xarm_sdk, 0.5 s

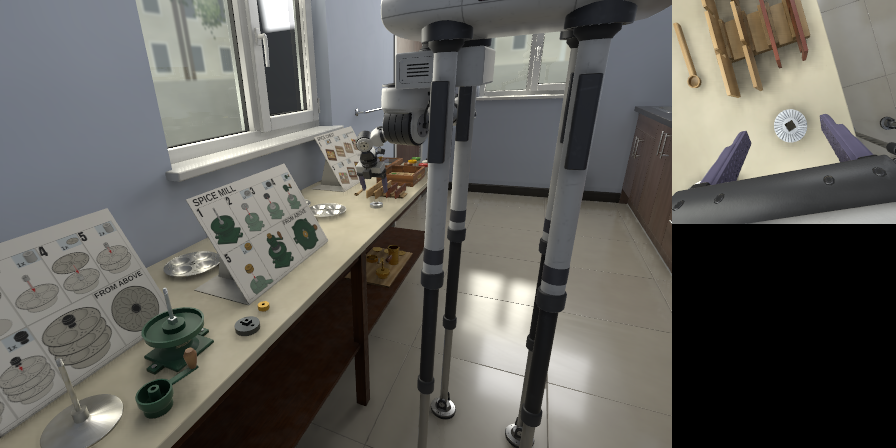R 504 -402 81, -2 -35 -94, -100 5 0, 88. Base. Camera -82 1015 515, 45 -82 -36, -88 -46 -6
arm.set_servo_cartesian([503.8, -401.5, 81.2, 180.0, -20.8, -92.8])
arm.set_gripper_position(679)
base.move(0.0, 0.0, 0.0)

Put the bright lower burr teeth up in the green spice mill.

arm.set_servo_cartesian([497.9, -399.7, 33.6, 180.1, -20.8, -92.9])
arm.set_gripper_position(586)
base.move(-0.1, -0.2, 0.0)
